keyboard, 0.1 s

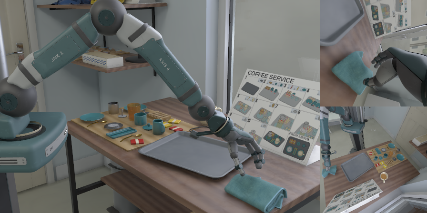R 254 497 986, 29 87 -41, 82 0 57, 52, tips 15 12 125, 20 83 126, 4 74 123. Base. Camera 586, -1 29 96, 100 2 0

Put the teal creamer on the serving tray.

> z13 thumb 0 -6 -1 index -2 5 -1 middle 1 -5 -15
